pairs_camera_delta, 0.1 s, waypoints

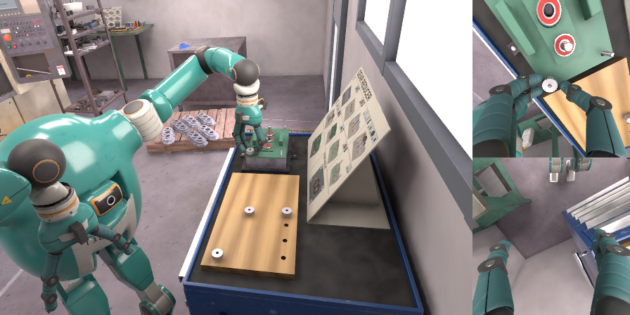R -265 208 585, 8 85 52, 59 -46 66, 126, tips 0 -75 146, 12 74 147, -12 74 147. L 44 -28 982, 8 85 52, 71 32 -63, 26, tips 0 22 146, 12 -22 146, -12 -21 147. Base. Camera 1534, -8 -85 -52

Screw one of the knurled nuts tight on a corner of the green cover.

R: position x=+0 y=+1 z=+0 index index_x=+0 index_y=+0 index_z=+0 | L: position x=+0 y=-1 z=+1 rotation rx=-2.3 ry=-23.7 rz=-14.7 grip=+1 thumb thumb_x=+0 thumb_y=+0 thumb_z=+0 index index_x=+0 index_y=+0 index_z=+0 middle middle_x=+0 middle_y=+0 middle_z=+0 | base forward=+0 left=+0 turn_left=+0.0
